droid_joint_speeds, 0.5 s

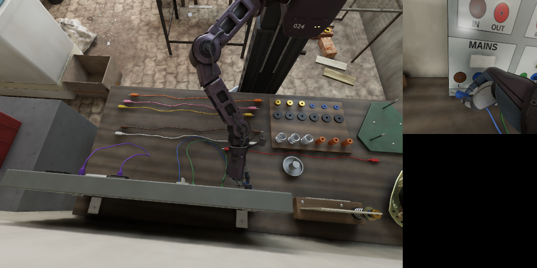R joints 79 43 -111 81 2 -31 144, 662 -180 48, 45 46 -77, 86 -46 23, 2, tips 14 28 104, 13 49 106, 6 37 57, -8 35 50, -18 34 46. Torso joints 686. Base. Camera 752 -312 739, -36 -6 -93, -9 100 -3

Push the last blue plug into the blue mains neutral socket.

[0.13, -0.02, -0.10, 0.19, 0.59, -0.32, -0.11, 1.00, 0.000, 0.000, 0.000, 0.000, 0.000, 0.000, 0.000, 0.000, 0.000, 0.000, 0.000, 0.000, 0.000, 0.000, 0.000, 0.000, 0.000, 0.000, 0.000]
